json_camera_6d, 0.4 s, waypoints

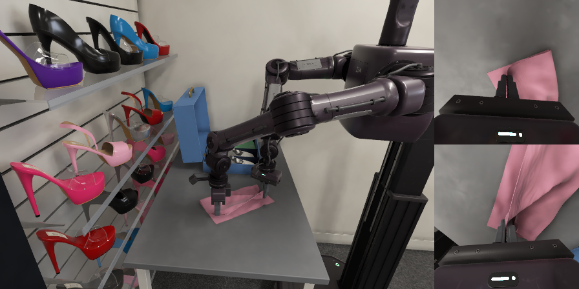R 191 205 1018, -2 91 42, -82 -25 51, 2. L 1 248 916, -2 91 42, -3 -42 91, 2. Base. Camera 629, 2 -91 -42
{"right": {"position": [0.191, 0.205, 1.018], "rotation": [-0.567, 0.336, -0.752, -0.823, -0.252, 0.508], "gripper": 0.002}, "left": {"position": [0.001, 0.248, 0.916], "rotation": [-0.999, -0.002, -0.034, -0.030, -0.422, 0.906], "gripper": 0.002}, "base": [0.000, 0.000, 0.000]}

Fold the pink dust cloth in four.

{"right": {"position": [0.191, 0.204, 1.019], "rotation": [-0.567, 0.336, -0.753, -0.824, -0.253, 0.508], "gripper": 0.022}, "left": {"position": [0.001, 0.247, 0.916], "rotation": [-0.999, -0.002, -0.035, -0.031, -0.422, 0.906], "gripper": 0.022}, "base": [0.000, 0.000, 0.000]}
